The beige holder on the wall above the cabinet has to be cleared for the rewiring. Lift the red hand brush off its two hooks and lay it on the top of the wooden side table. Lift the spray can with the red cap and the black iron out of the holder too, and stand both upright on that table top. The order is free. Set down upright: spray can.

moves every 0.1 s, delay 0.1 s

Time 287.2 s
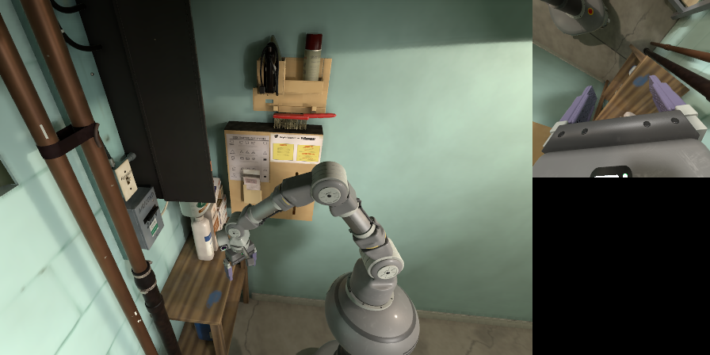C534 R479713413500600500423500437094e544603399

hold
R501497505500499502500
R503492512501497504500
R506483525502495509500
R509474538503492513500
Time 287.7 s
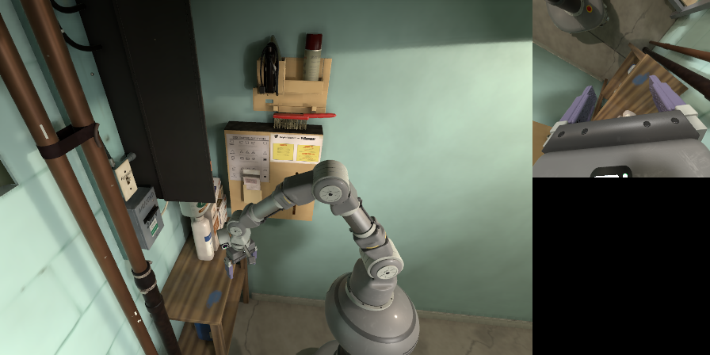C534 R479712415497600500424498435094e545602400

R511467548504491517500
R513462554505490519500
R514459556506491520500
R516457556507492520500
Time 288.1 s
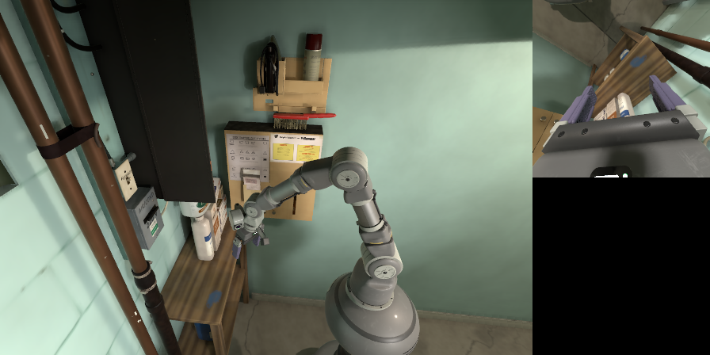C534 R483699433475597504434486426094e562593407

R517455555508494519500
R517454554510495519500
R518452553511497518500
R519451551512499518500
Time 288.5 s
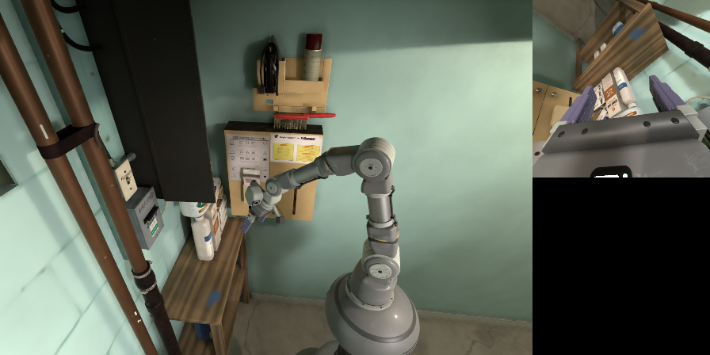C534 R488686450455589510442480421094e575589409

R520448550512502518500
R521447548513504518500
R522446547515506517500
R523446544516509517500
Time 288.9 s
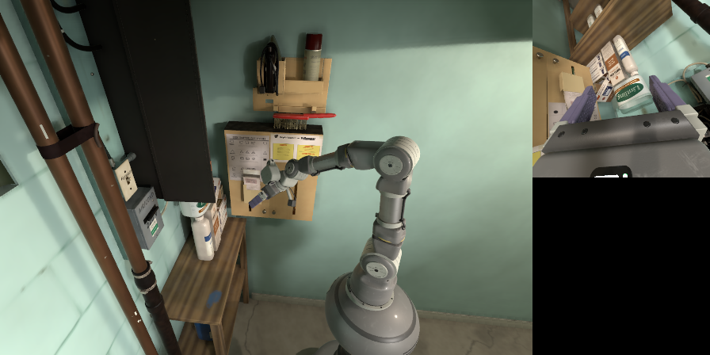C534 R495666468436573525445479419094e591586405

R524447540516511516500
R523448536515513515500
R523450533515514513500
R523452530514516512500
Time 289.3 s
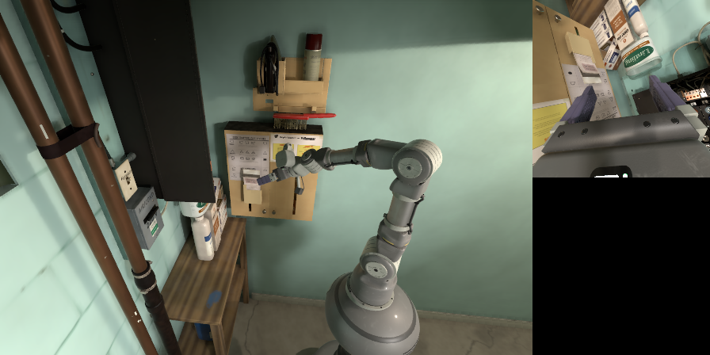C534 R503648482429554545438483424094e601586400

R523453527514517512500
R524452526514517511500
R525451526514518511500
R526449527513519509500e513502492
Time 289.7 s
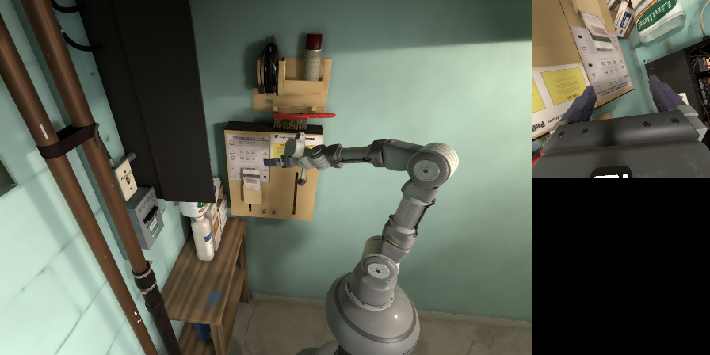C534 R510634490433539564427485433094e608586398

R527447527513520508500e506501490
R529446528512521507500e500501490
R531445529511522505500e497500492
R531444529510523504500
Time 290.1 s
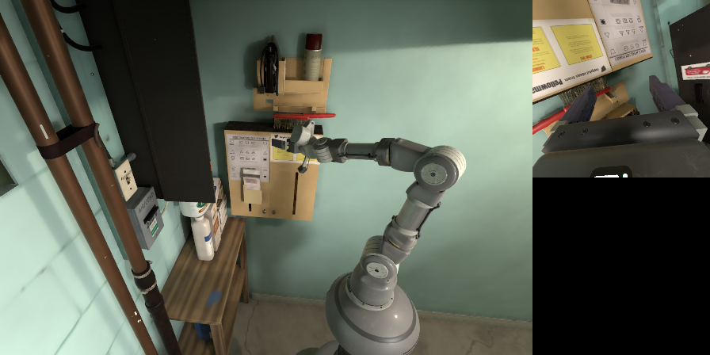C534 R521614501450521584413486452094e611587394

R532443529508524501500
R532443528506524499500
R533444528504524497500
R532446527502524495500
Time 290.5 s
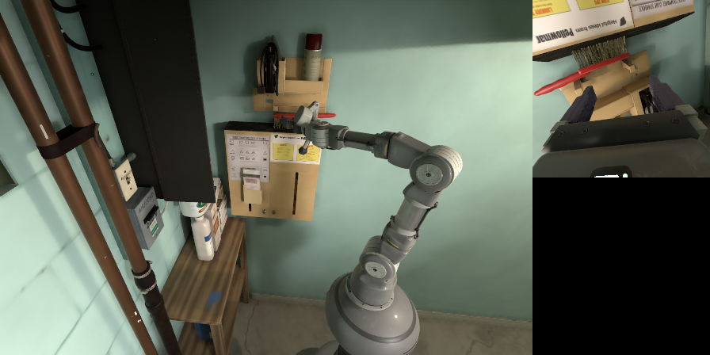C534 R531597509472514595404488473094e608587394

R531449526501523494500
R528453523499522493500
R523461519498519493500
R517471513498515494500
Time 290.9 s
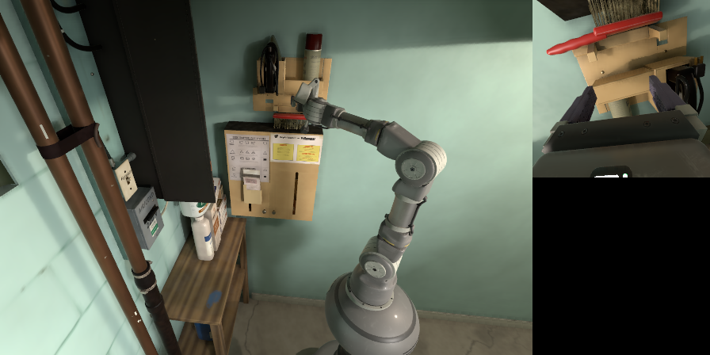C534 R542579519501516599400496502094e598586401

R510482508498509496500
R505491504
hold
hold
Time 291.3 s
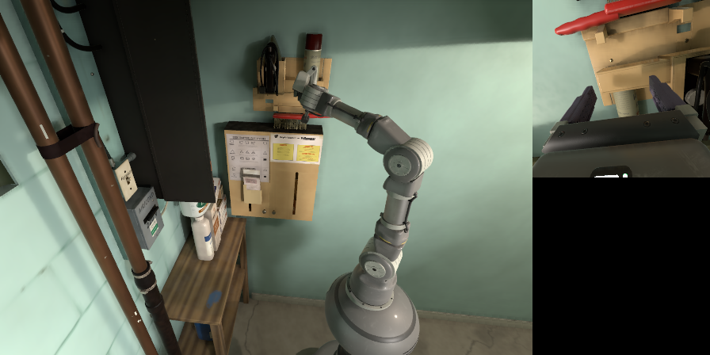C534 R545575521510518598401500510094e595586404

hold
hold
R500497500
R500492500e500492500
R500483500e500483500
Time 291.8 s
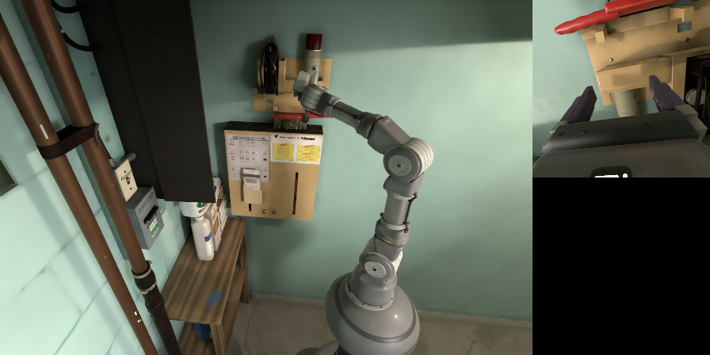C534 R544574521510518598400500510094e594586404

R500474500e500475500
R500467499e499473501
R500468499e499473501
R500470500e499473501
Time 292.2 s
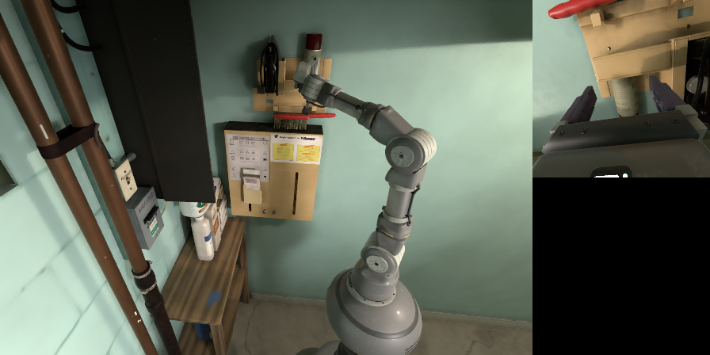C534 R544564521510518598400500510094e594577404

R500474500e500473500
R501474500e500473500
R500474500e500473500
R500473500e500473500
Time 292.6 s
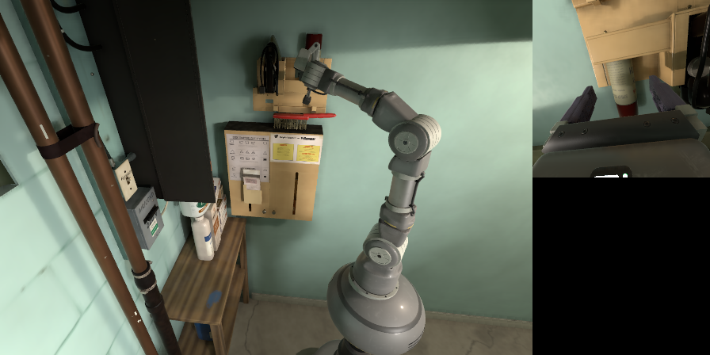C534 R544555521510518598400500510094e594568404

R500476500e500473500
R500482500e501476499
hold
hold
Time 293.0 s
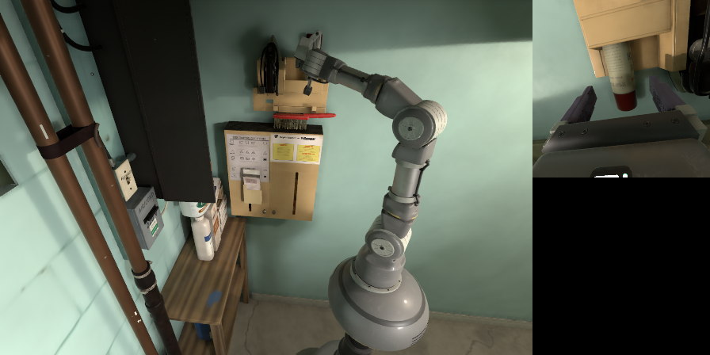C534 R544548521510518598401500510094e595560404

hold
hold
hold
R502501508
R503502518
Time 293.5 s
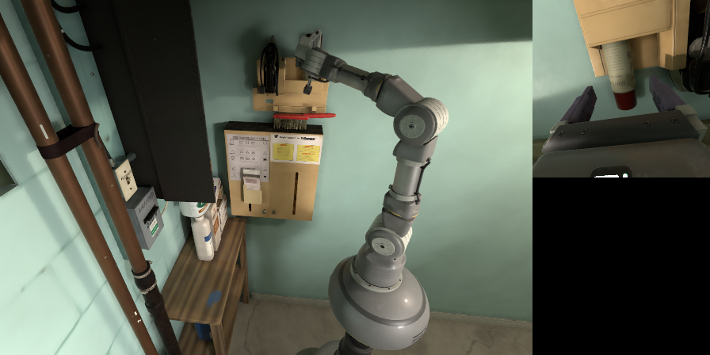C534 R544548521510518598400500510094e594560404

R505505532
R506506543
R507508548
R507507547
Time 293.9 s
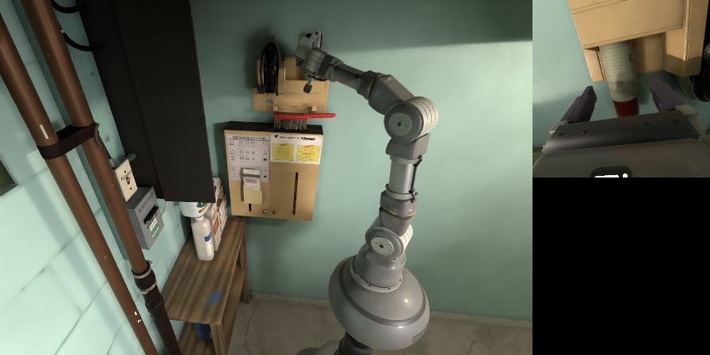C534 R546550534510518598401500510094e588560410

R506507541501500500500
R505505535
R504504527
R502502521
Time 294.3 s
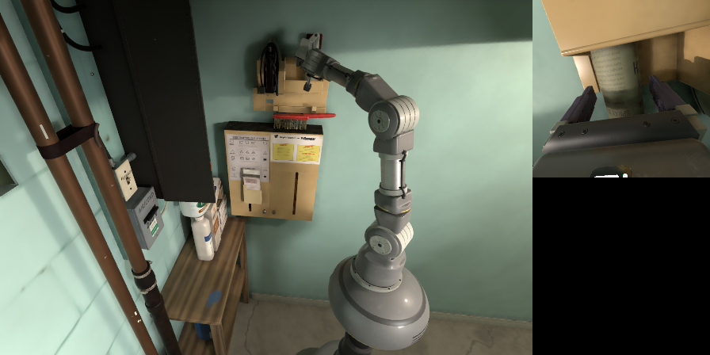C534 R548553547510518598401500510094e582563418

R502502512
R501500505
hold
R500499499500500500460
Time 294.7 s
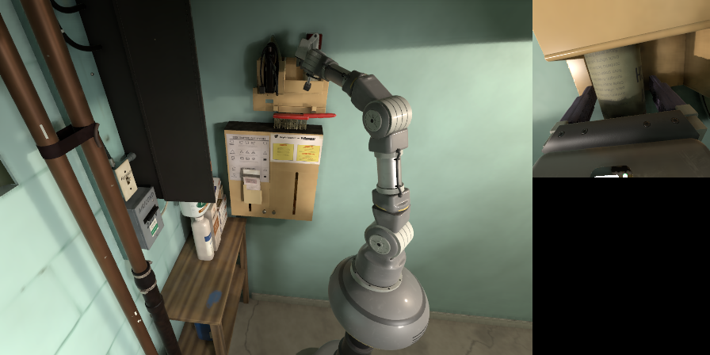C534 R548553550510517598401500510094e581563420

R500499500500500500460
R500500500500500500460
hold
R501500500500500500460
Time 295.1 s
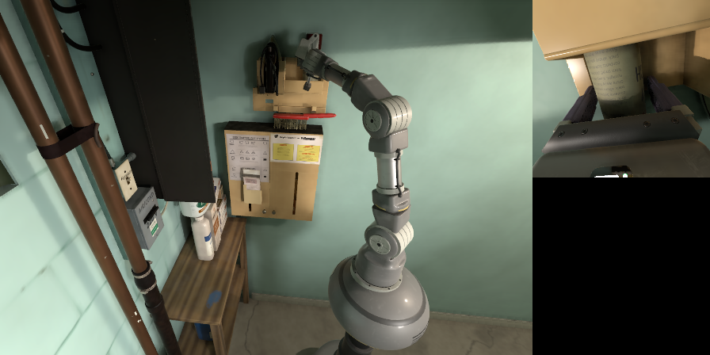C534 R548553550510517598401500510069e581563420

R501499500500500500460
R501498500500500500490
R501491500500500500490
R500480500500500500490
R500465499
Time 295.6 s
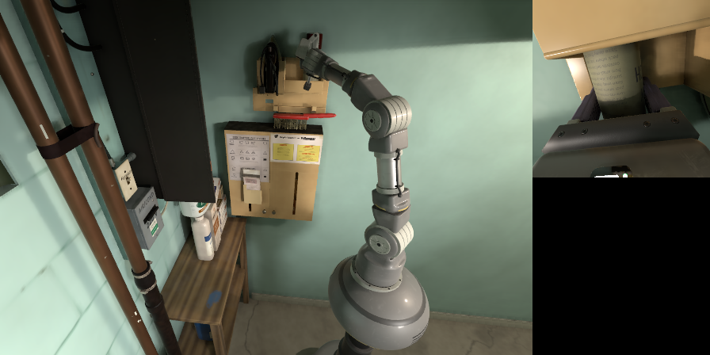C534 R548551550510518598401500510069e581563421

R500455498
R500456498
R500463499
R501478500
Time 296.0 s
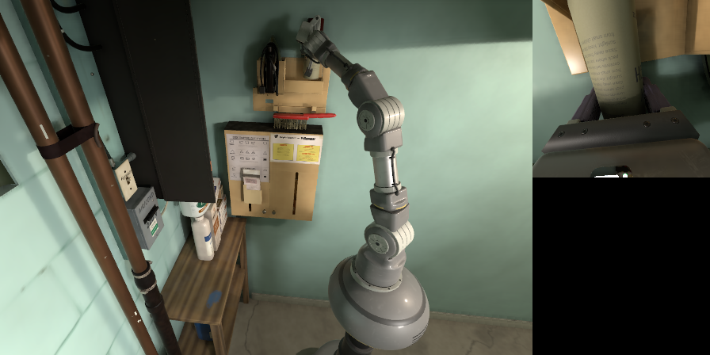C534 R548538550510518598401500510069e578566427

hold
R501496499
hold
hold
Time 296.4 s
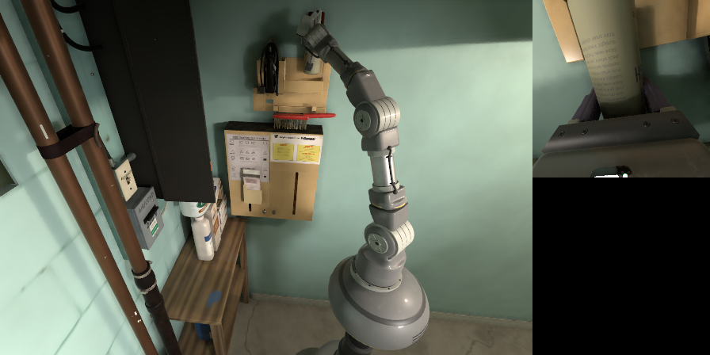C534 R548535550510518598401500510069e578566428

hold
hold
hold
R501498499
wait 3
R499498491
R498497482
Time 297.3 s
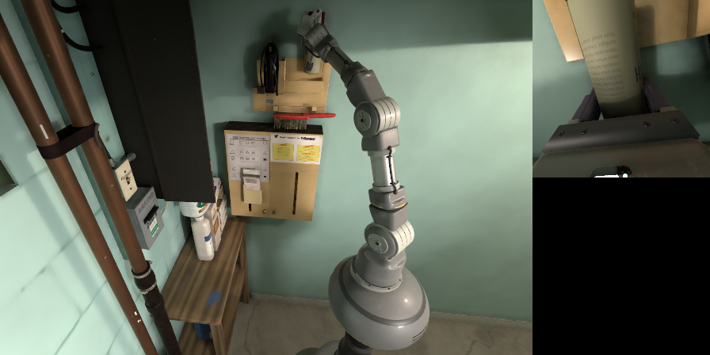C534 R548535550510518598401500510069e578566428

R497496466
R496495454
R495495447
R495495447
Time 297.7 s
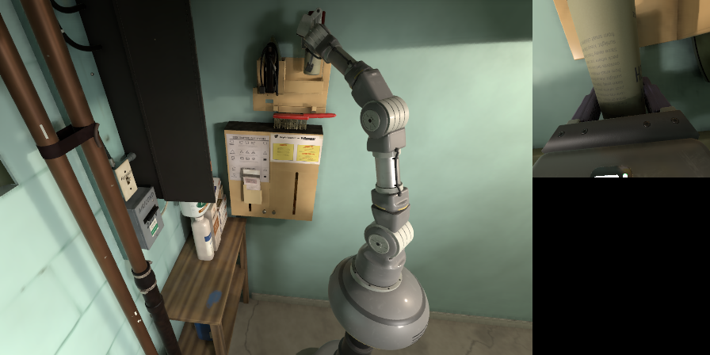C534 R547534539510517598401500510069e583562417

R495496456
R496497468
R498498482
R499499492
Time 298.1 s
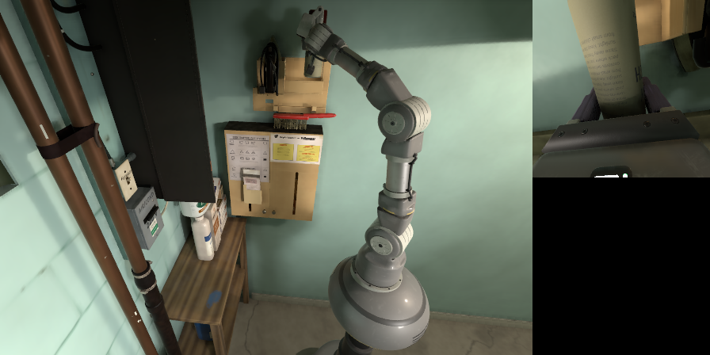C534 R545533525510517598400500510069e589560409

hold
hold
hold
R501504499e499505500
R501512499e500513500
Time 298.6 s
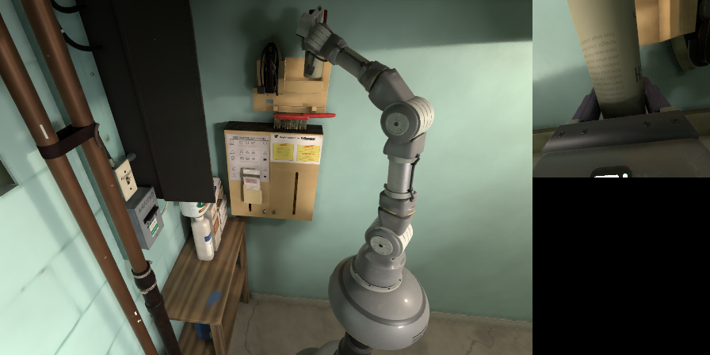C534 R545533524510518598401500510069e589560409

R500522499e500521499
R500528499e501525499
R500530500e501526499
R500526500e500526500
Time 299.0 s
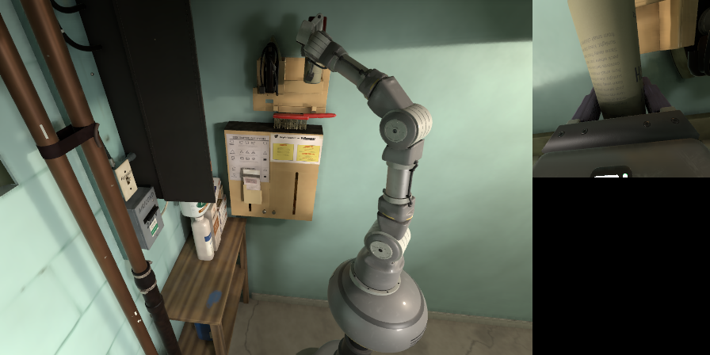C534 R545541524510518598401500510069e589568408

R501518499e498525502
hold
hold
hold
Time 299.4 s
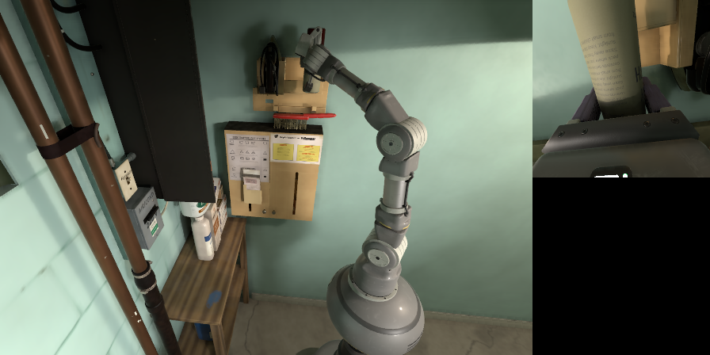C534 R545547524510518598401500510069e589574409

hold
hold
R497506495
R493515490500499500500
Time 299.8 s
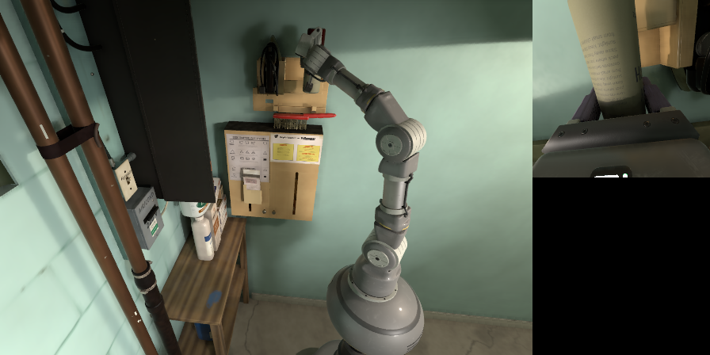C534 R545547524510518598401500510069e589574409

R486529481
R481539474500498500500
R477548469500497500500
R475553468499496500500
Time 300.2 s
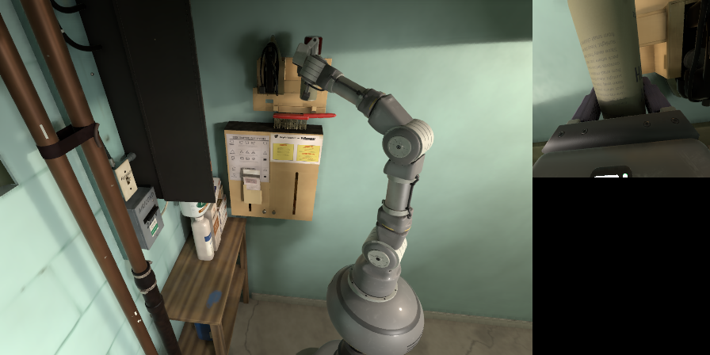C534 R541557518508517598400500508069e594574403

R474556468499496500500
R472557469499496500500
R471557470499496500500
R470557470499496500500
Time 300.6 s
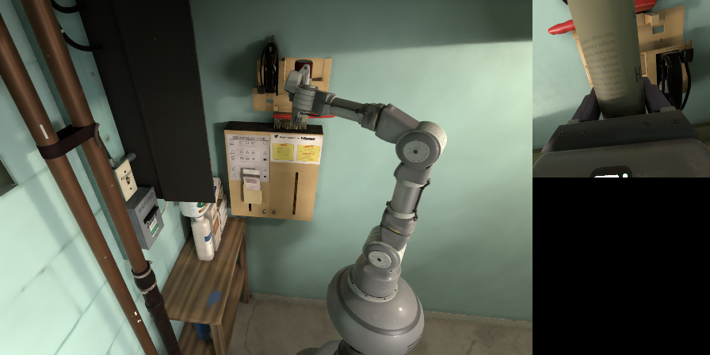C534 R532576507503516599400500503069e598573400

R470558471499495500500
R470558472499495500500
R470558473499494500500
R469557473499495500500
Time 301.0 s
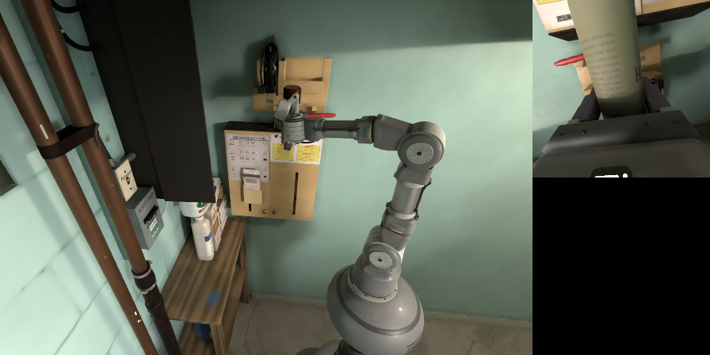C534 R521596497498517599400500498069e596573400

R468557474499494500500
R468557474499494499500
R468558476499493499500
R468558476500493499500
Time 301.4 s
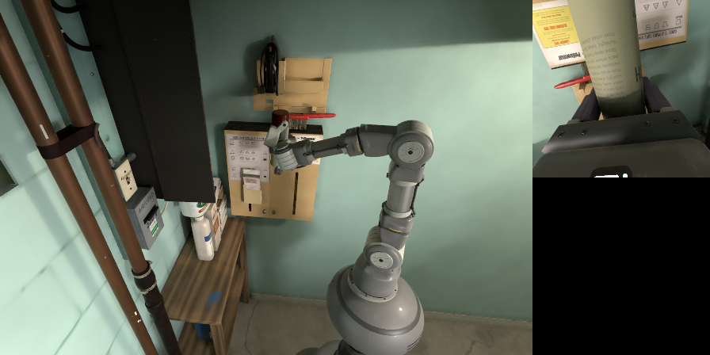C534 R511615488491517598400500491069e588574403

R467558477500493500500
R466558477500492500500
R466557478499492500500
R466557479499492500500
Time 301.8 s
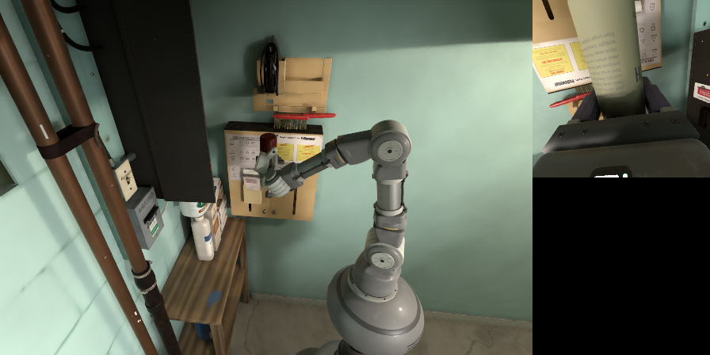C534 R499635480482517597402500482069e575577408

R465558479499492500500
R464558479500491500500
R463557478500491499500
R463556478500490499500
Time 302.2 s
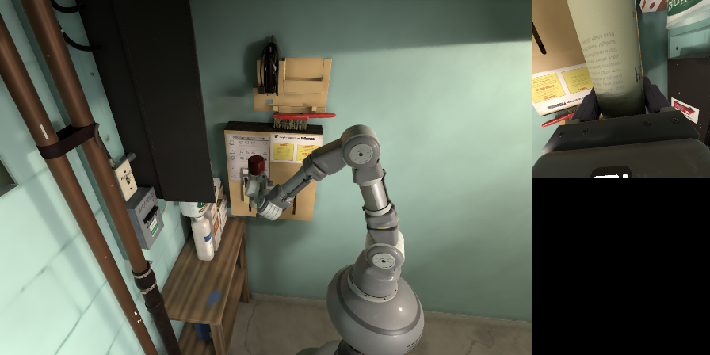C534 R489653474474517595403500474069e562581411

R462555477499490500500
R461554477499490500500
R459552477499490500500
R458551476500489500500
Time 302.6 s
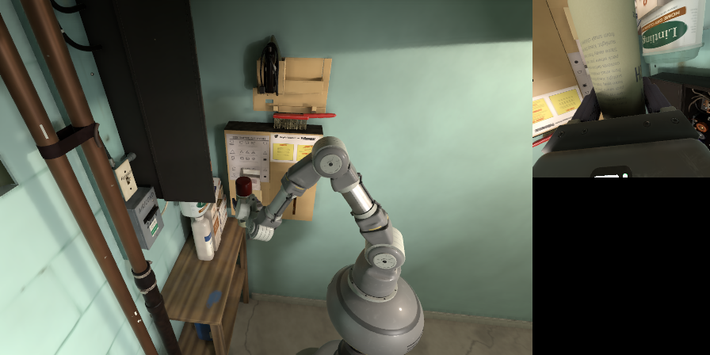C534 R476672466464517592407500463069e544592414

R456551475500488500500
R455550475500488500500
R454548474500488500500
R453546474500488499500
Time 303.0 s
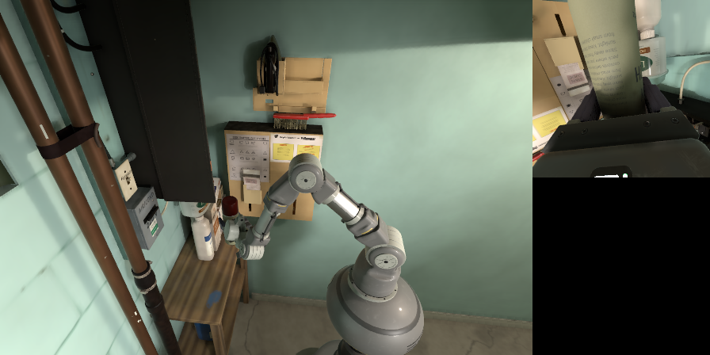C534 R461690458453517586412500452069e529606414

R452545473500487499500
R451543472500486500500
R450542471499486500500
R449541471499486500500
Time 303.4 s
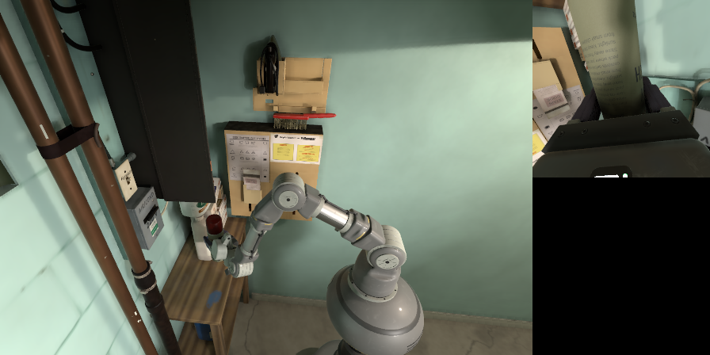C534 R442708448440517578421500439069e515625411

R448539471500485500500
R447538471500485500500
R446536470500484500500
R446534469500484500500
